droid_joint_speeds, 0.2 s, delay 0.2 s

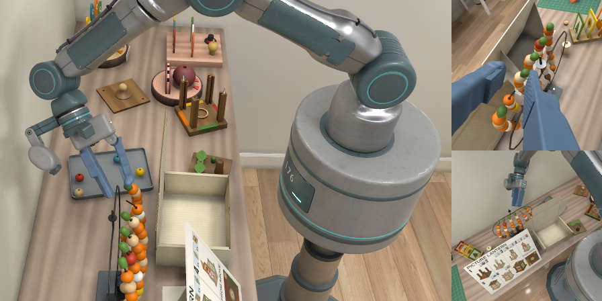R joints 15 57 77 37 82 66, 602 1 340, -27 70 -66, 92 0 -39, 29. Torso joints 426. Base. Camera 734 757 1218, -32 -64 -70, -93 35 10

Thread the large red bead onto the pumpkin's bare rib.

[0.39, 0.06, 0.15, 0.29, -0.43, -0.30, 0.68, 0.000, 0.000, 0.000, 0.00]
